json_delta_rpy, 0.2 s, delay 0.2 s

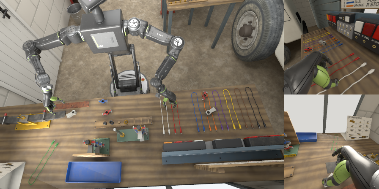R 520 -371 209, 25 36 -90, 83 -56 0, 55, tips 15 -1 124, 15 95 125, 7 43 74, -10 40 66, -21 39 59. L 539 416 96, 45 -8 -89, -16 -99 1, 32, tips 15 -14 125, 16 -79 125, 6 -44 74, -10 -40 66, -21 -39 59. Base. Camera 908 307 1167, -41 -8 -91, 5 99 -11

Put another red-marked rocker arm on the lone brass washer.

{"left": {"position": {"x": -12.3, "y": 44.9, "z": -7.0}, "rotation": {"roll": -0.2, "pitch": 0.2, "yaw": 3.7}}}
